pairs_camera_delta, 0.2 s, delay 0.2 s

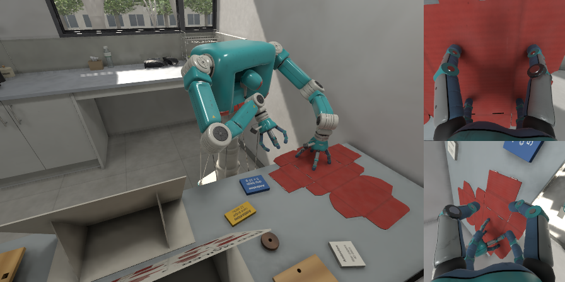R 288 19 854, 46 89 1, 17 -10 98, 67, tips 0 -41 123, 40 0 123, 0 40 123, -40 0 123. L 507 90 960, 1 82 57, -94 -19 29, 126, tips 0 74 123, 74 0 122, 0 -74 123, -74 0 123. Base. Camera 630, 0 -82 -57

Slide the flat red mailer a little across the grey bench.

R: position x=+0 y=+0 z=+0 grip=+1 thumb thumb_x=+0 thumb_y=+0 thumb_z=+0 index index_x=+0 index_y=+0 index_z=+0 middle middle_x=+0 middle_y=+0 middle_z=+0 ring ring_x=+0 ring_y=+0 ring_z=+0 | L: position x=-17 y=-12 z=+20 rotation rx=+0.8 ry=+3.2 rz=+1.4 thumb thumb_x=+0 thumb_y=-4 thumb_z=+1 index index_x=-5 index_y=+0 index_z=+2 middle middle_x=+0 middle_y=+3 middle_z=+1 ring ring_x=+2 ring_y=+0 ring_z=+1 | base forward=+0 left=+0 turn_left=+0.0
